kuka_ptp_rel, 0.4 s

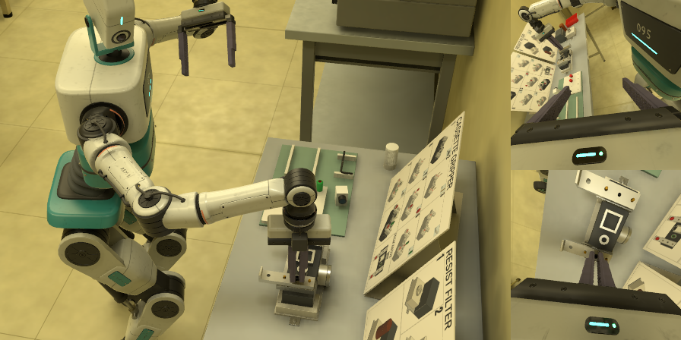R joints 96 64 -80 63 -95 105 -89, 490 -541 92, 0 0 -100, 100 -5 0, 8. L joints 68 42 -22 128 -65 90 -25, 303 60 261, 1 -78 -63, -92 25 -32, 128. Torso joints 290. Base. Camera 368 -1552 1269, 3 76 -65, 100 -5 -2

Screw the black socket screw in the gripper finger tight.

R: PTP_REL {A1 -1.26, A2 0.11, A3 2.01, A4 0.25, A5 -0.85, A6 0.44, A7 49.49}
R: GRIP(0.3)
